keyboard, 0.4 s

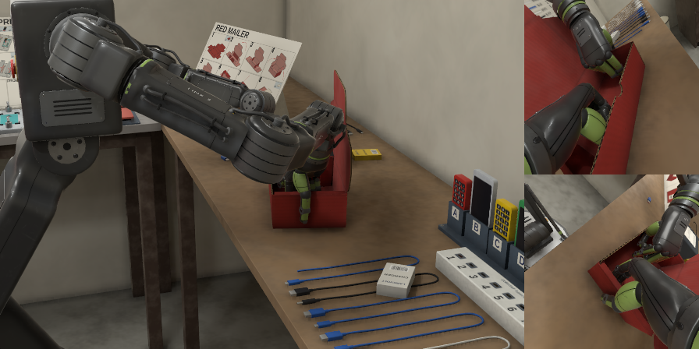R 78 644 1486, 9 97 -23, -37 25 90, 14, tips 20 32 125, 23 64 125, 6 57 124, -10 43 56, -22 42 51. L 57 656 1622, 9 99 -11, -62 14 77, 0, tips 21 -44 80, 17 -47 124, 6 -44 75, -10 -40 66, -22 -39 59. Base. Camera 1471, 0 35 94, 100 1 0

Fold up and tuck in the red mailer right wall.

R> a3 r22 s2 i2 e13 x2 index 0 -5 0
